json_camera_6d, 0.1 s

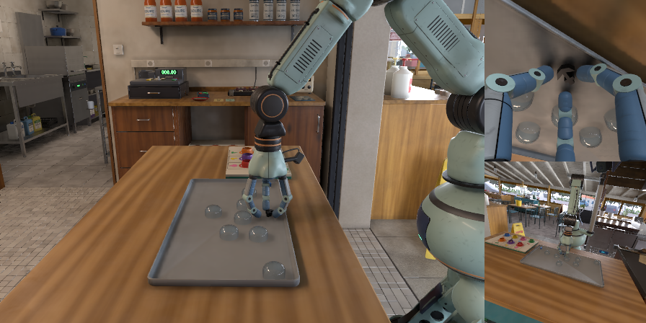R 58 114 881, 0 96 29, -1 29 -96, 31, tips 0 -24 146, 20 11 146, -20 11 146. Base. Camera 389, -1 -96 -30
{"arm": {"position": [0.058, 0.114, 0.881], "rotation": [1.000, 0.004, -0.012, -0.012, 0.292, -0.956], "gripper": 0.031, "thumb": [0.000, -0.024, 0.146], "index": [0.020, 0.011, 0.146], "middle": [-0.020, 0.011, 0.146]}, "base": [0.000, 0.000, 0.000]}

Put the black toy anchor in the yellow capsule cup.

{"arm": {"position": [0.058, 0.114, 0.881], "rotation": [1.000, 0.004, -0.012, -0.013, 0.292, -0.956], "gripper": 0.025, "thumb": [0.000, -0.019, 0.146], "index": [0.016, 0.009, 0.146], "middle": [-0.016, 0.009, 0.146]}, "base": [0.000, 0.000, 0.000]}
